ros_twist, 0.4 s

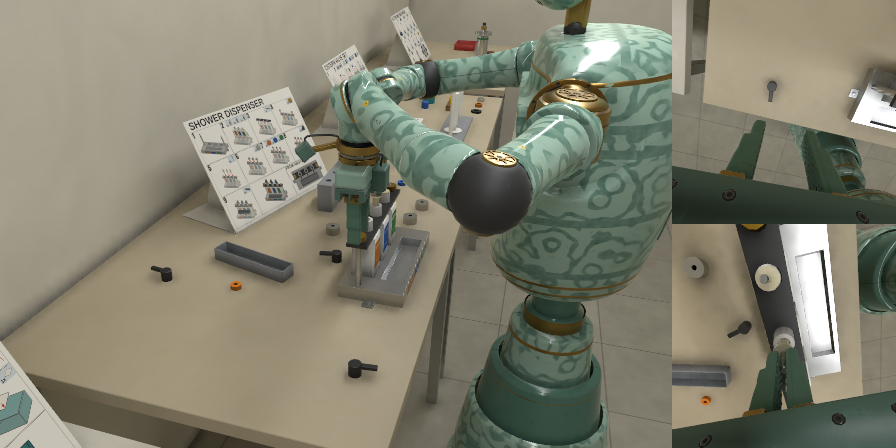R 401 -6 197, 1 1 -100, -100 1 -1, 7. L 350 338 270, 0 0 -100, 1 -100 0, 39. Base. Camera 124 1206 730, 26 -86 -45, -96 -29 0

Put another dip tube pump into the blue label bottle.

right_twist: {linear: {x: -0.001, y: 0.001, z: -0.022}, angular: {x: 0.00, y: 0.00, z: 0.00}}
right_gripper: {position: 0.000}
left_twist: {linear: {x: 0.000, y: 0.000, z: 0.000}, angular: {x: 0.00, y: 0.00, z: 0.00}}
left_gripper: {position: 0.039}
cmd_vel: {linear: {x: 0.000, y: 0.000}, angular: {z: 0.000}}
